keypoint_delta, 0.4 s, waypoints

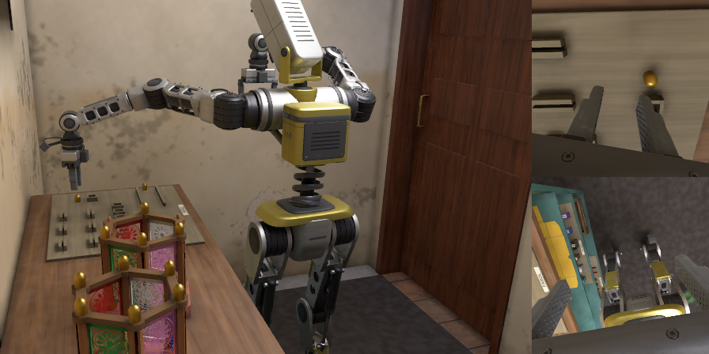R -21 302 1836, 0 100 0, 91 0 41, 110. L -602 548 1607, 1 100 0, -10 0 100, 36. Base. Camera 633, 1 30 95, 100 -3 0

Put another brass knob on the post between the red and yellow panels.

R500500500 L486524534498499502499500503 B500500500
